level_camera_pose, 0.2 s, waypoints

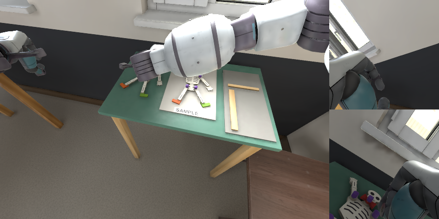R -25 424 575, 12 90 43, 26 -44 86, 0, tips 30 55 100, 26 58 153, 8 54 93. L -452 305 425, -21 91 37, 43 42 -80, 8, tips 25 -38 133, 26 -79 136, 9 -54 93. Base. Camera 474, 0 81 59, 100 0 0
R494606394512590543526456586000t500500500i500500500m500500500 L387576356479591537543542420008t500500500i500500500m500500500 B500500500

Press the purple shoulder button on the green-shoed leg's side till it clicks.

Rm500500501 L387576356479591537543542420009
